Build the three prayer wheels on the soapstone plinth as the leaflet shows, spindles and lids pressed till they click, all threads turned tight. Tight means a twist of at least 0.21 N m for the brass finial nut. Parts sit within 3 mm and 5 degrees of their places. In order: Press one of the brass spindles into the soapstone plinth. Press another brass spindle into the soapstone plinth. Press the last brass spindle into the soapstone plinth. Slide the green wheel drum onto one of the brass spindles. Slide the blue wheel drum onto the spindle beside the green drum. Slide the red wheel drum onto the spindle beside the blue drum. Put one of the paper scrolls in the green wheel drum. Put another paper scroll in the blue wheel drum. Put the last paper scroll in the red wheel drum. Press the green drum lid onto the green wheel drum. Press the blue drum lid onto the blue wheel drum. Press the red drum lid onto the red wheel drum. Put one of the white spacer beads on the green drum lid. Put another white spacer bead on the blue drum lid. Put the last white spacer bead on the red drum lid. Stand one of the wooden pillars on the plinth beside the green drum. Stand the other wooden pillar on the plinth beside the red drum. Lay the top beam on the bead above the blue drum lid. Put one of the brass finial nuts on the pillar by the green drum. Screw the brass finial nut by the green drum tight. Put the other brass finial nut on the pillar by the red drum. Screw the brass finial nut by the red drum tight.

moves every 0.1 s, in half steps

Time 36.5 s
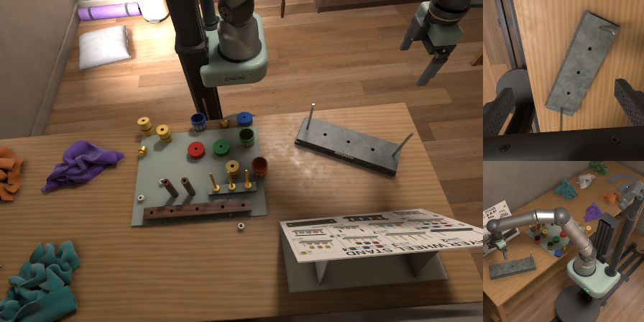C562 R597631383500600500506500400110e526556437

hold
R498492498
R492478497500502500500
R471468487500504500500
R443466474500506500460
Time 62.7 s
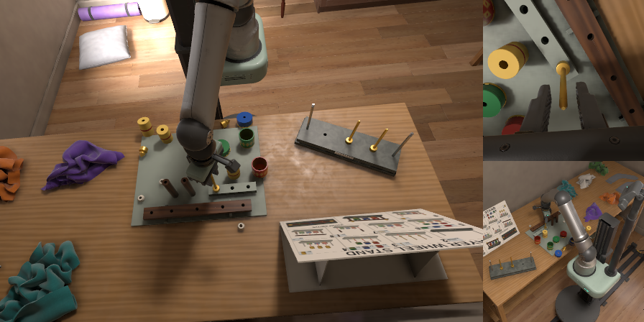C562 R468682334500600500459500409027e491567402

hold
hold
R500500500500500500473
hold
hold
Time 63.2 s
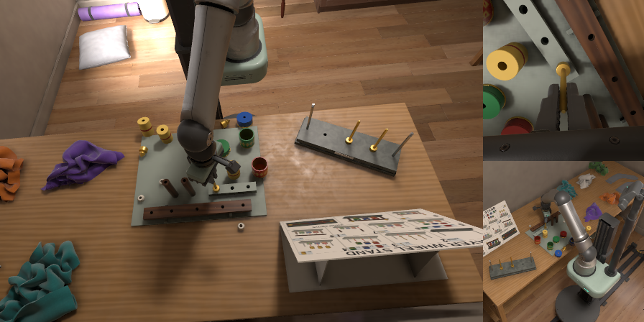C562 R468683334500600500459500409007e491568401

hold
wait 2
R500486500
R502470500
R507442505
R515422512
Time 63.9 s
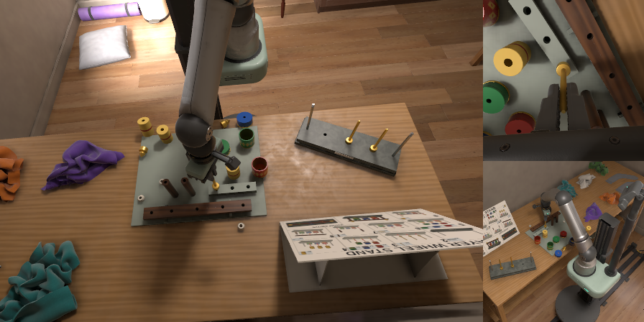C562 R469676334500600499459500409007e492565405

R533418529
R550424541
R561432548
R566440554
R568446557
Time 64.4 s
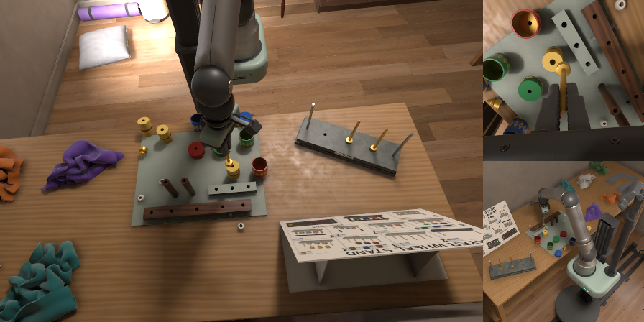C562 R483656345500600499459499409007e496553423

R570450557
R572452557
R574454559
R574454559
R574456559
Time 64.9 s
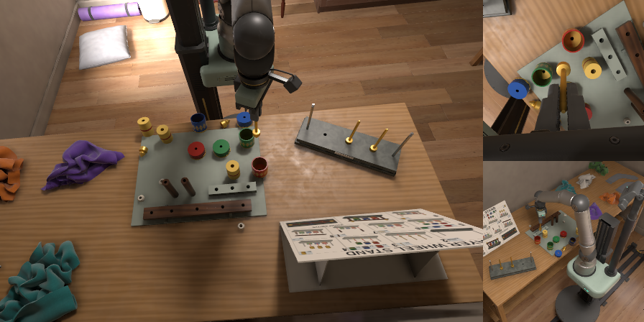C562 R503643361500600499459499409007e495546443

R575458561
R573462561
R572472559
R568484551
R546502535
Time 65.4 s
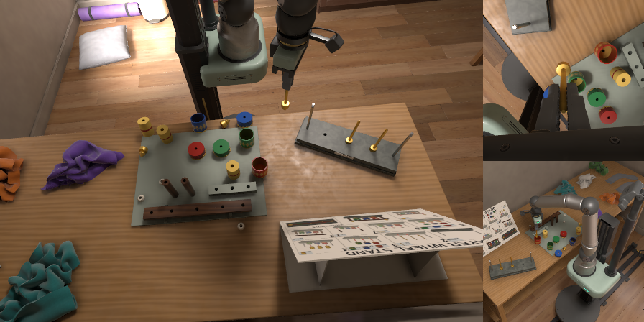C562 R523634376500600499459499409007e492544455

R522516518
R507512505
R502504502
hold
hold
B501500500
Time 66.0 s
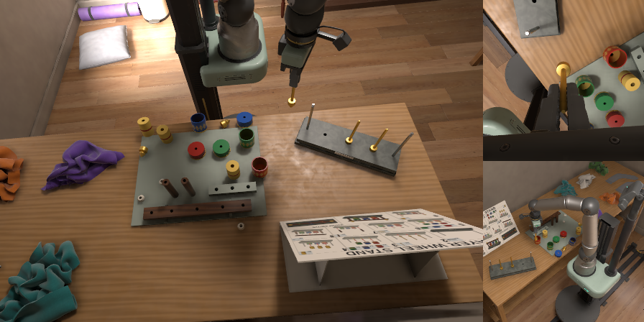C562 R526636378500600500459500409007e492544456

B509500500
B523500500
B539500500
B549501500
B552501500
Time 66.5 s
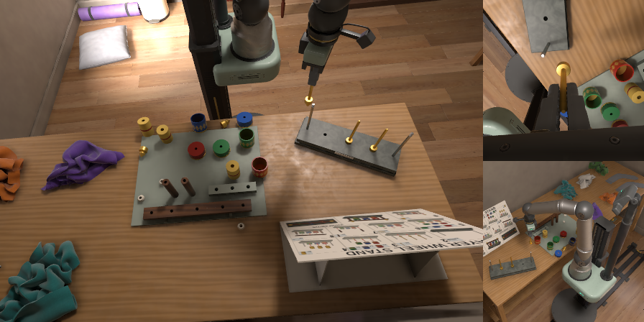C562 R541637379500600500459500409007e507544457

B548500500
B539500500
B524500500
hold
hold
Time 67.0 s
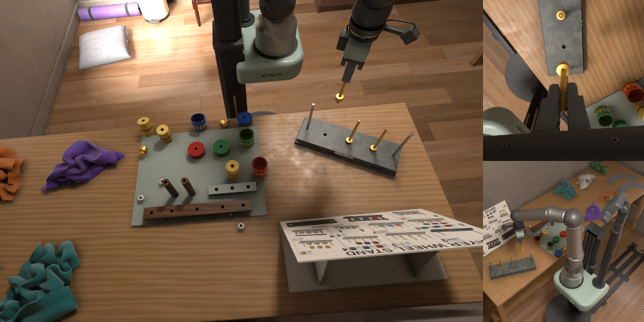C562 R559637380500600500459499409007e525544458

hold
hold
hold
R500486500
R500482500
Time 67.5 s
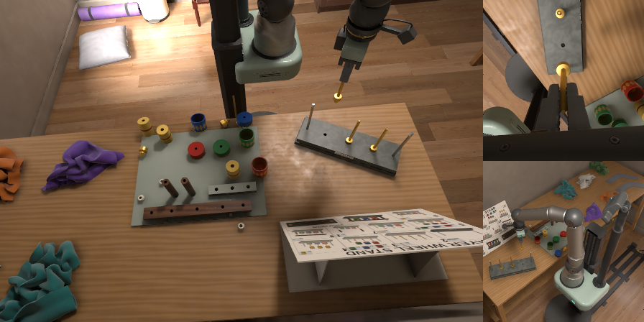C562 R558635380500600500459500409007e524544458

R502520500
R504570498
R504598498
R500602500
R500598502
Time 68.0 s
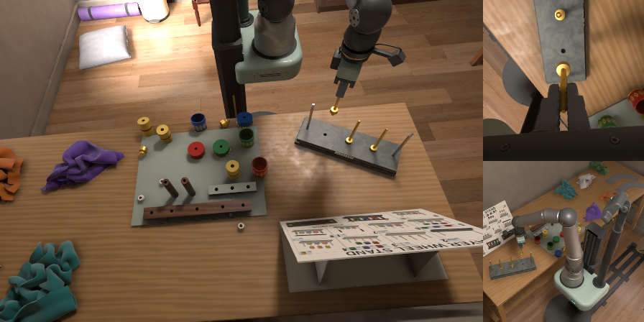C562 R558653380500600500459500409007e530545451

R500590500
R500566500
R500540500
R498518502
hold
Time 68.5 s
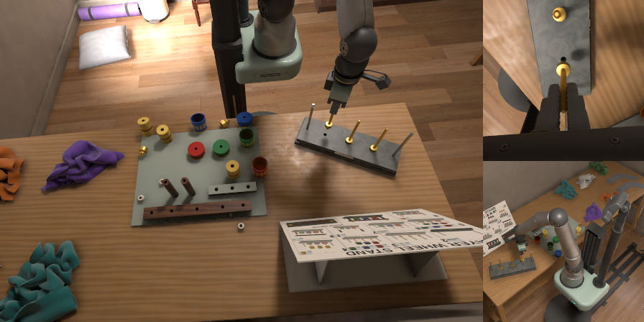C562 R558669380500600500459500409007e536548442

hold
hold
R502510498
R500520498
R500528500
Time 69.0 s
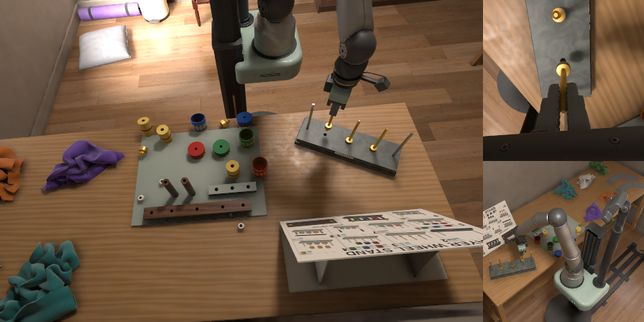C562 R558671380500600499459500409007e537548441

R500532502
R500530500
R500522500
R500516500
R500514500
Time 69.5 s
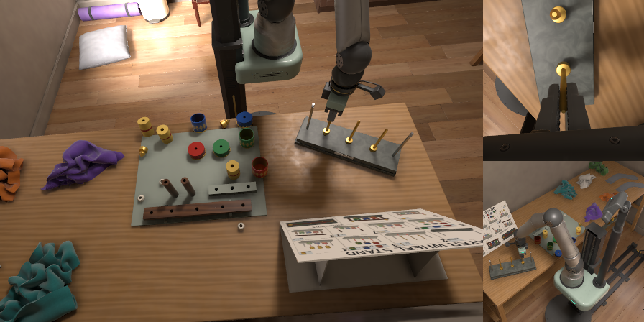C562 R558678380500600500459500409007e540551436

R500508500
R500502500
hold
hold
R500506500
R500512500
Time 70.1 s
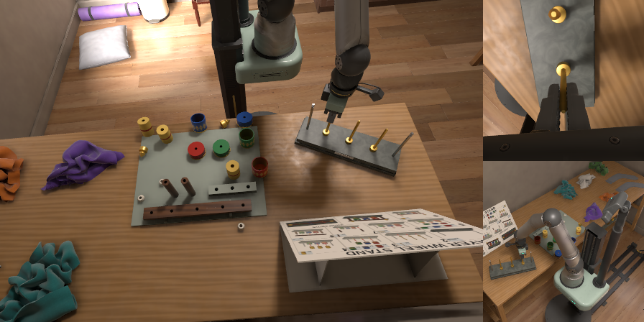C562 R558680380500600500459500409007e540551435

R500514500
R500514500
R500518500
R500524500
R500522500500500500500
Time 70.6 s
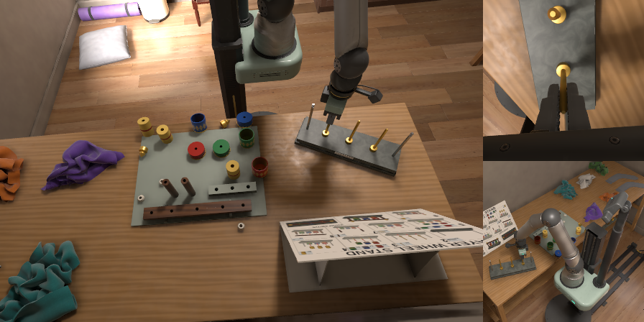C562 R558682380500600499459500409008e541552434

hold
hold
R500502500
R500494500500500500517
R500492500
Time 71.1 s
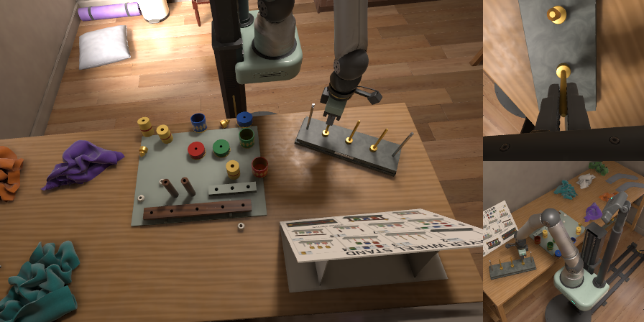C562 R558682380501600500459500409019e541552434

hold
hold
R500498500
R500486500
R500472500
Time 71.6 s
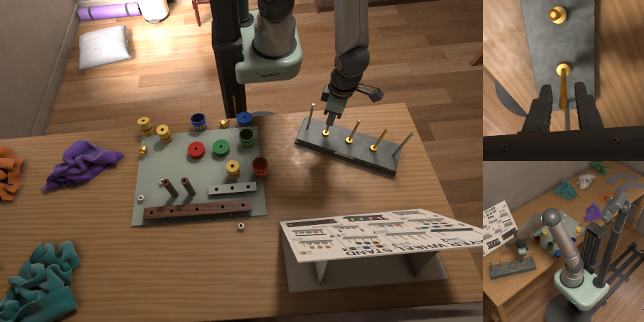C562 R558679380501600500459500409024e540551435

R498448500
R490430499
R462430498
R431446497500500500540
R409470497500500500540
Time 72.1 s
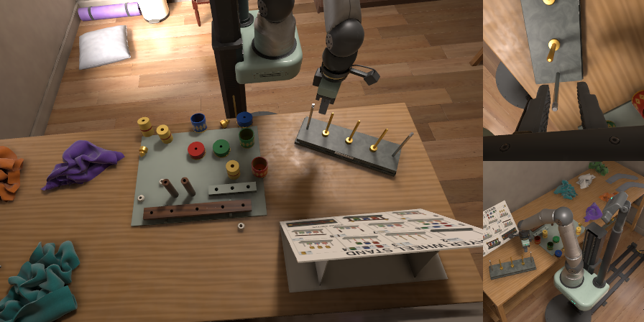C562 R548663380501600499459500409045e531546446

R399492496502500502537
R399508494
R397514495
R397518497
R399520496
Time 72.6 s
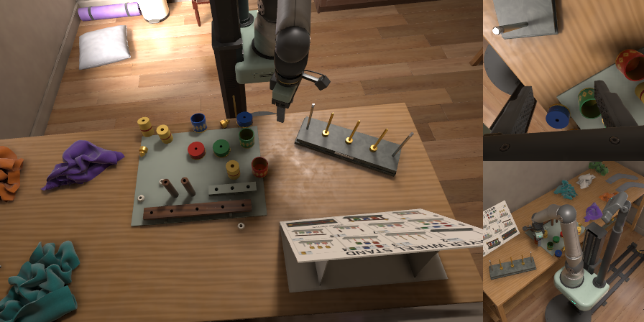C562 R519666379501600500459501409066e525546446

R403528496
R405536496
R411550495
R423562498
R443574498
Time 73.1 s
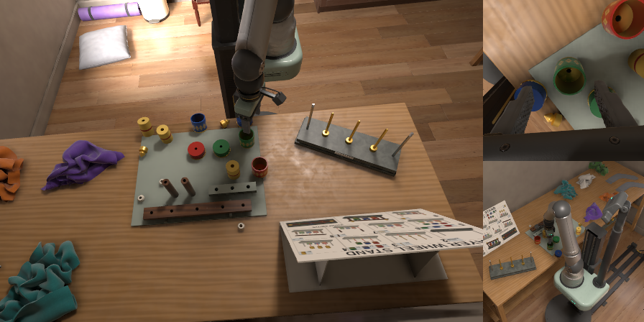C562 R496679379501600500459501409066e521550432

R466576498
R484560500
R496538500
R500518502
R500506500
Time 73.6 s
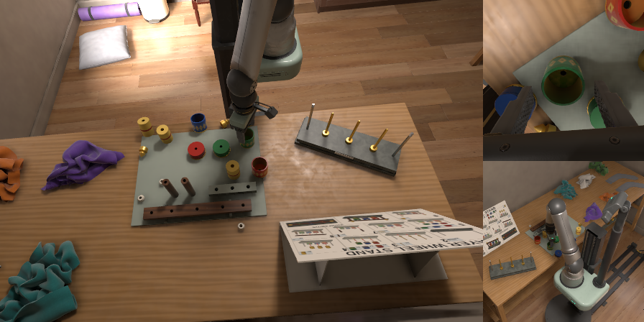C562 R493691379500600500459500409066e518556420

hold
hold
R500510500
R500522502
R500528500
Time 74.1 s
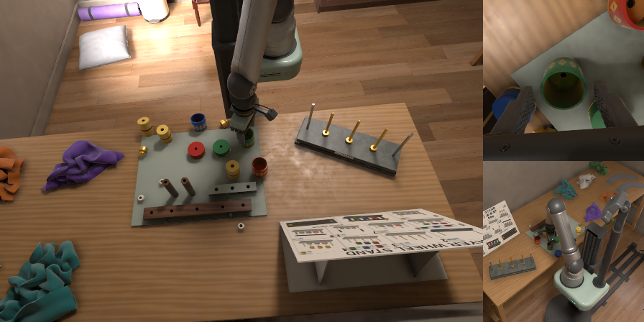C562 R493694379500600500459500409066e518557418

R500528500
R500526500
R500522500
R500512500
hold
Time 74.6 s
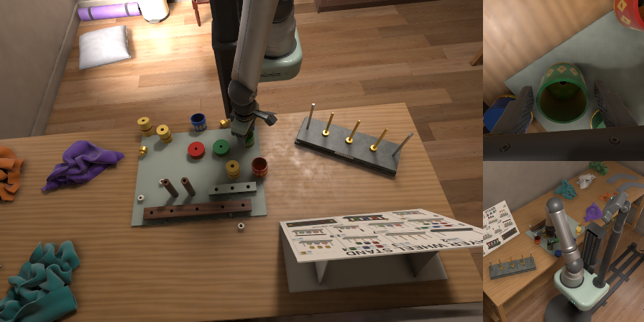C562 R493700379500600500459500409066e516560413

hold
R500500500500500500472
hold
hold
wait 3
R500486500
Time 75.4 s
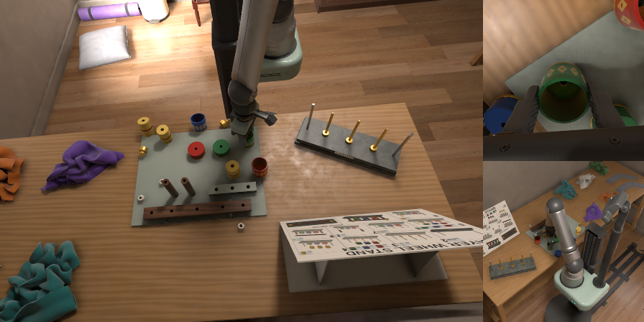C562 R493700379500600500459500409051e516560413

R504468500
R524448498
R548434495
R567432491
R581438490
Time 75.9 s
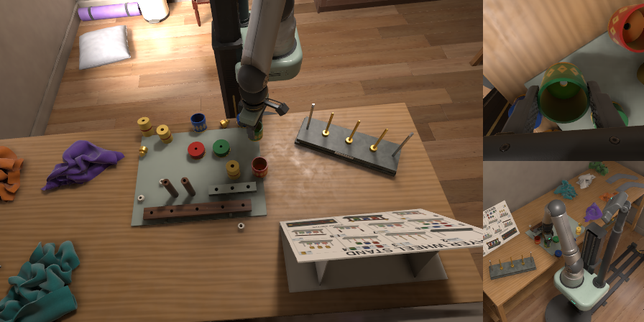C562 R502686378500600500459500409051e524553425

R589446489
R593452488
R595456486
R597458486
R599460488
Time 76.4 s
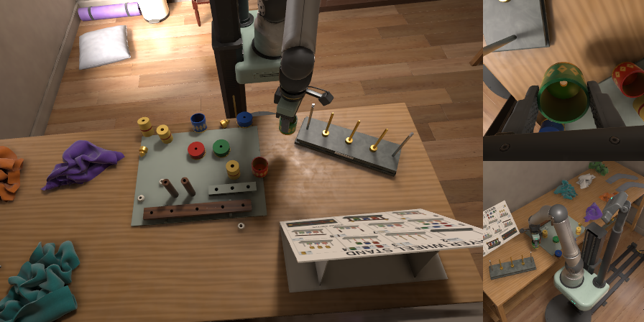C562 R527672374500600500459500409051e531549437

R599462488
R599464488
R599464488
R597464488
R597466488
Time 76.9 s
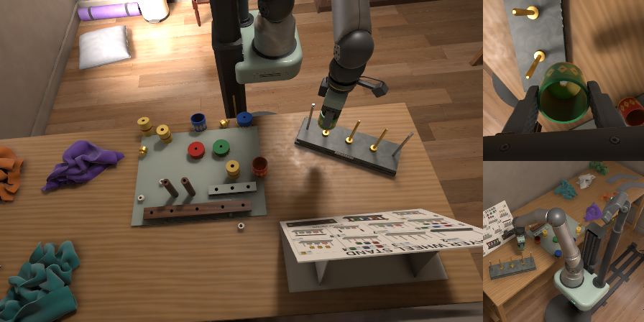C562 R554662370500600500459500409051e538549440

R601468488
R601470488
R603476487
R603484487
R595502488
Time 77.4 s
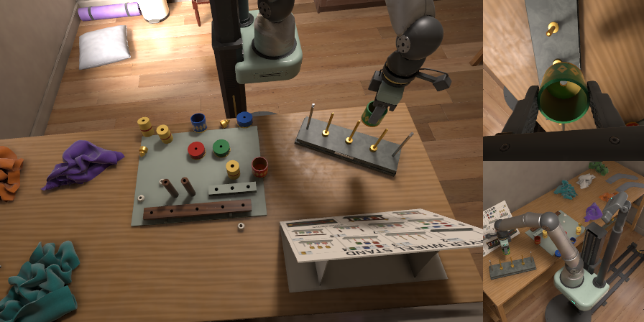C562 R583655366500600500459500409051e548553437

R579520490
R550530493
R520528496
R502516500
hold
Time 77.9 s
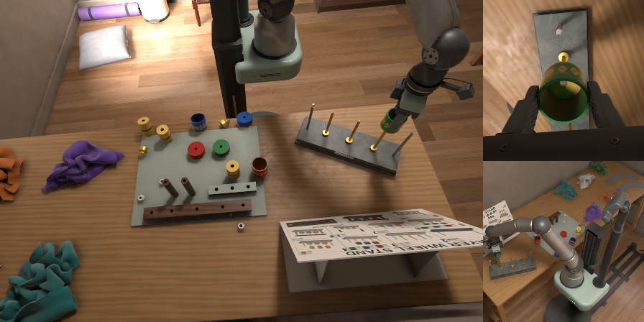C562 R594661364500600500459500409051e556557433

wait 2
R500500500
hold
R500506500
R500514500
R498520500
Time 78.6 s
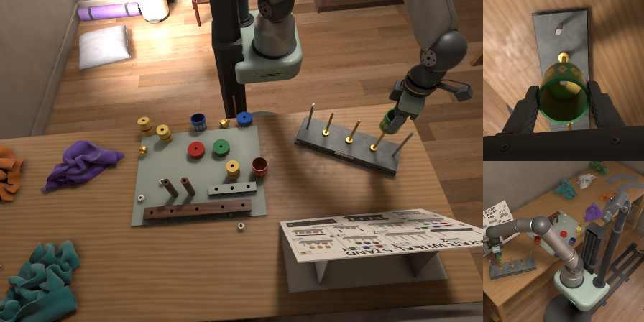C562 R594663364500600500459500409051e556558432

R498522500
R500526500498500500500
R500532500
R500544500
R500556500
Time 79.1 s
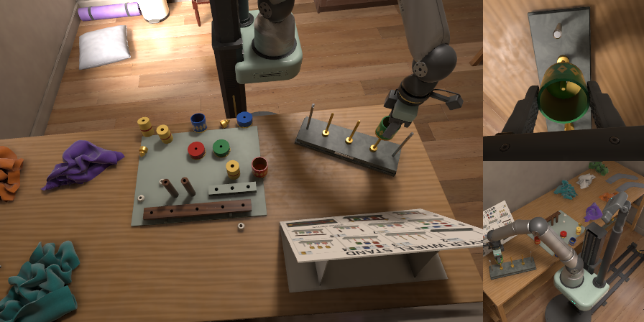C562 R594671364500600499459499409051e559560429

R500562500
R500562500
R500556500
R500548500
R500536500
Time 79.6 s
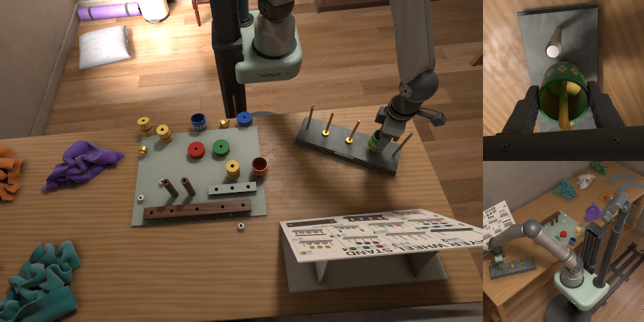C562 R594687364500600499459499409051e564567423

R500524500
R500514500
hold
hold
R500500500
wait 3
R500500500500500500512
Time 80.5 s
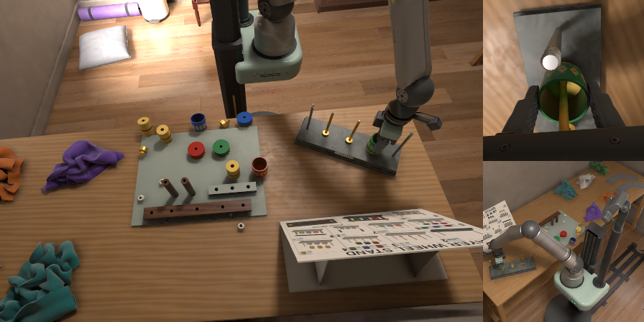C562 R594691364500600499459499409051e565568422

hold
hold
hold
R500496500
R498484500
R496462498
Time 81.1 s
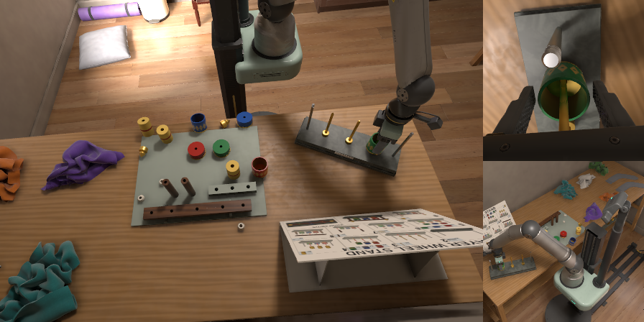C562 R594689364500600499459499409063e565567422

R494434499
R483414496498500500500
R461410492496500500500
R436424488496500500503
R416446483496500500500
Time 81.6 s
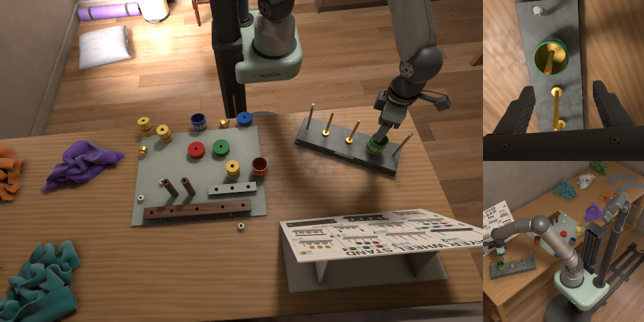C562 R585669363500600497459497409066e554557431

R403468480496500500500
R397486478496500498500
R393498481496500500500
R393508481496500500500
R396512485
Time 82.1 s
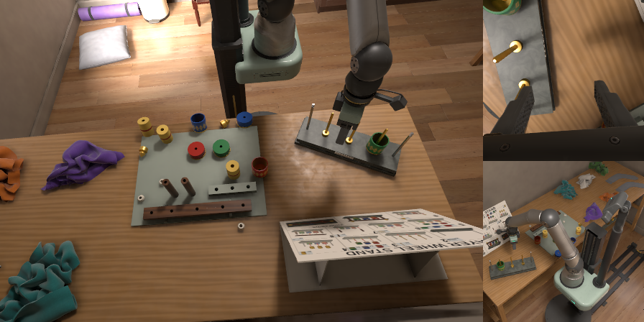C562 R557665358500600493459494409066e541552433

R394514491498500500500
R393512497496500500500
R394512505496500500500
R395514511496500500500
R395514519
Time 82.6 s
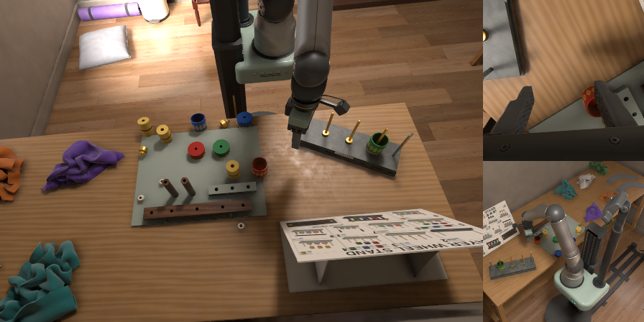C562 R528669358501599490459491409066e531551432

R396512527496500500500
R399512533496500500500
R401510538496502500500
R402510542
R404510548496500500500
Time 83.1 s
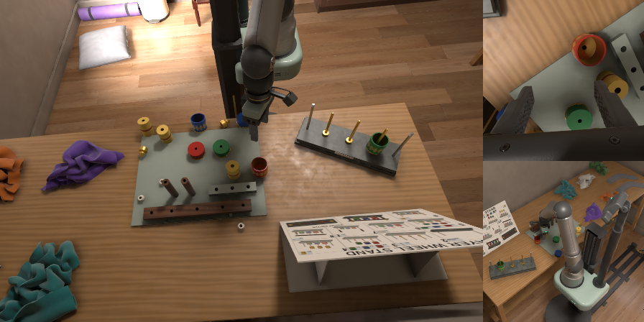C562 R500672368501599487459488410066e521549435

R407512552
R409512556498500500500
R409512554496500500500
R407512554496500500500
R409514554496500500500
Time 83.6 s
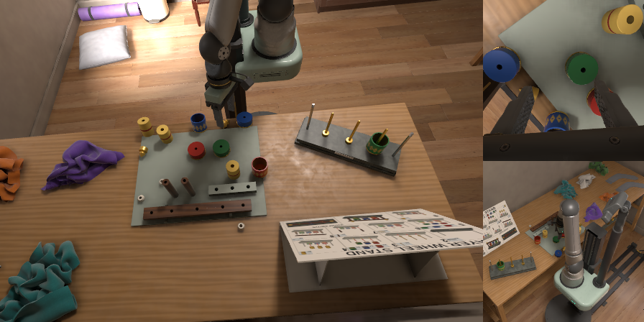C562 R475675384501599483459485410066e511548439

R411520551496500500500
R411528553496500500500
R417540549
R430554539498500500500
R451558527498500500500
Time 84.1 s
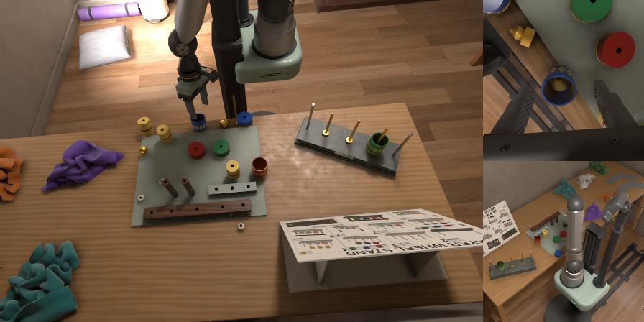C562 R453685397502598480459482411066e496552434

R476548517
R495532507
R500516500
hold
hold
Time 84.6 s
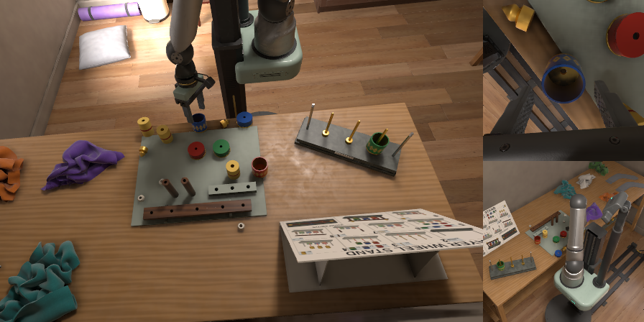C562 R450692399501598479459482411066e488556431

hold
hold
Re509502489
Re514502482
R502506498
R502516496
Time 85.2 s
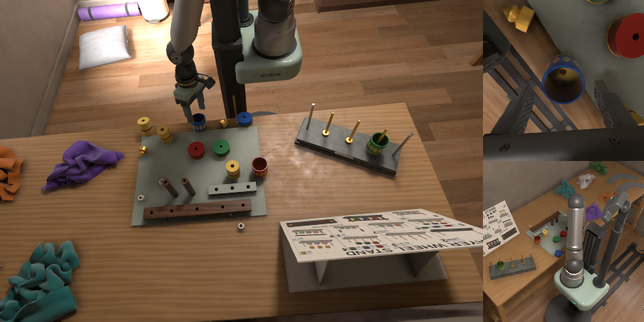C562 R450693399501598479459482411066e490556429

R500522496498500500500
R501526494
R502524496e484516484
R501518494e490512485
R500512496e491508493
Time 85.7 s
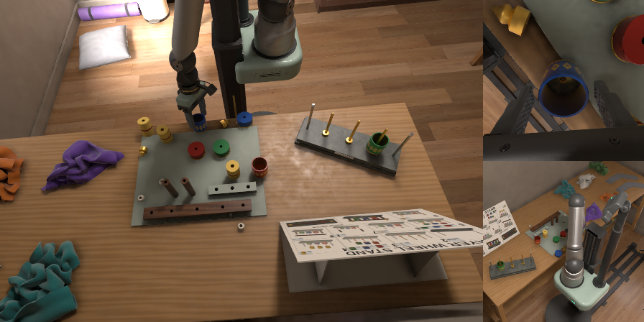C562 R450699398501598479459481411066e485560426

R498506500e494504499
Re498500500
hold
R500500500
R500500500500500500473
hold
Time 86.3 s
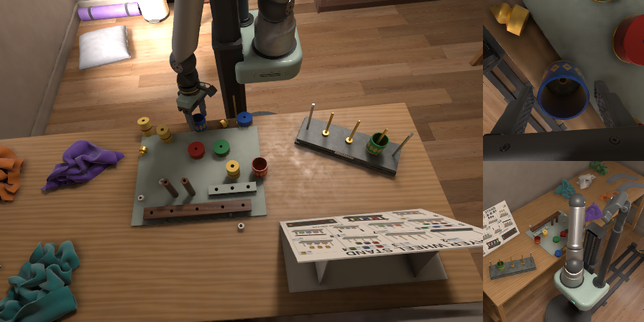C562 R450700398501598479459481411061e485560425

R500502500
hold
hold
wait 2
R502486498e509492511
R506468497502500500500e522480520
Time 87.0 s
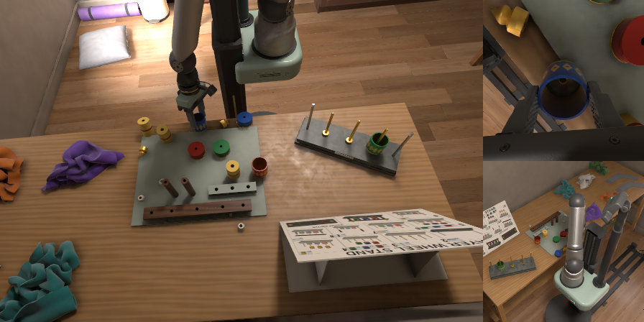C562 R450698397501598479459481411051e485560426

R523444492
R544430481502500500500
R568432473504500500500
R581444468506500499500
R591454463506500501500
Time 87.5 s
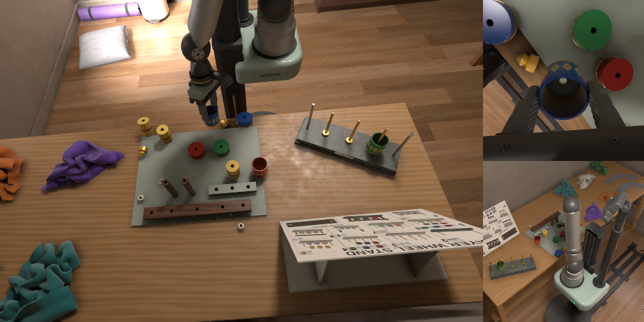C562 R466681391501598482459484410051e504550434

R594460460506500501500
R596466460
R596470460504500500500
R599470462504500500500
R599468464504500500500
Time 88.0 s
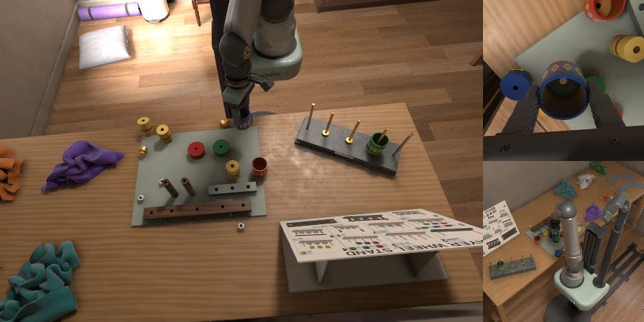C562 R493672379500599487459488409051e519547441

R601468469504502498500
R602468473504502498500
R602468477504500500500
R603468481504500500500
R603468485504500500500
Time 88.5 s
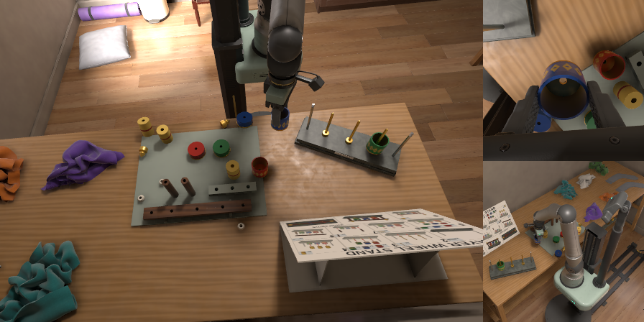C562 R521663372500600491459491409051e525546446

R603468489504500500500
R604468495504500500500
R604468499504500500500
R605468503504500500500
R605470505506500499500
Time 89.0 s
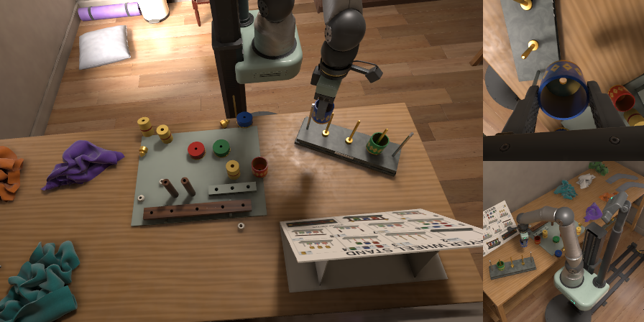C562 R549654371500600495459495409051e530546448

R607476505506500499500
R605486505506500499500
R597508506506500499500
R583530506
R549538503502500500500
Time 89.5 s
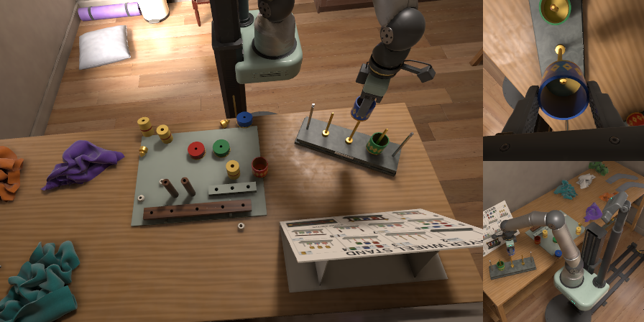C562 R575656372500600499459499409051e541549443

R518532502
R502518500
hold
R498500500
hold
R500502500
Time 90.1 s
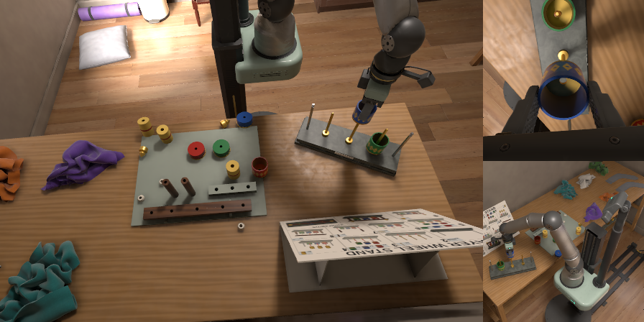C562 R576660372500600500458500409051e544550440

R500510500
R498520500500498500500
R498524500
R500524500
R500528500
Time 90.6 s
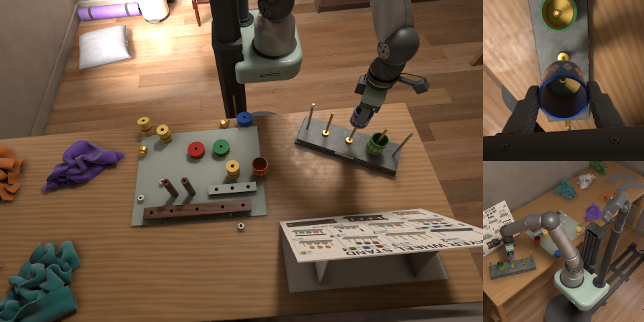C562 R576665372500600500459500409051e546551438

R500536500
R500548500
R500558500
R500564500
R500564500
